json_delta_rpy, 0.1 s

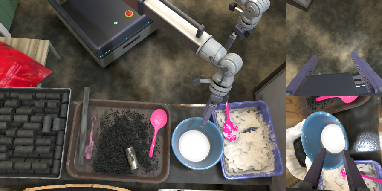R 951 -169 141, 26 -44 -86, -45 73 -51, 38. L 794 170 107, 0 0 -100, 0 -100 0, 80. Camera 989 -497 1063, -26 21 -94, 64 77 0

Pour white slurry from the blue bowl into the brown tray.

{"right": {"position": {"x": 0.4, "y": 1.4, "z": -0.3}}, "left": {"position": {"x": 0.0, "y": 0.1, "z": 0.0}}}
